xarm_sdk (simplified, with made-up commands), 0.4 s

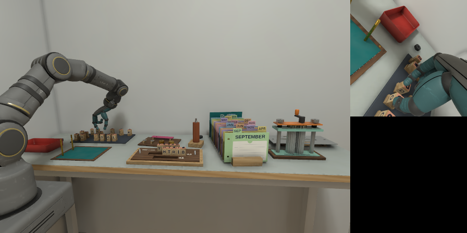R 537 -6 78, 2 -1 -100, 1 100 -1, 13, tips 13 21 104, 13 58 105, 5 36 62. Base. Camera -308 -474 292, 98 12 -18, 12 -99 -2
arm.set_servo_cartesian([536.6, -5.8, 77.7, -179.6, 0.9, 179.4])
arm.set_gripper_position(140)
arm.move_thumb(12.9, 21.2, 104.0)
arm.move_index(13.2, 57.8, 104.8)
arm.move_middle(5.3, 36.3, 62.3)
base.move(0.0, 0.0, 0.0)

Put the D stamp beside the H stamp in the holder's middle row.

arm.set_servo_cartesian([557.7, 37.6, 66.5, -180.1, 0.5, 187.7])
arm.set_gripper_position(142)
arm.move_thumb(13.0, 21.0, 104.0)
arm.move_index(13.2, 56.9, 104.8)
arm.move_middle(5.3, 36.2, 62.3)
base.move(-0.1, -0.1, 0.0)
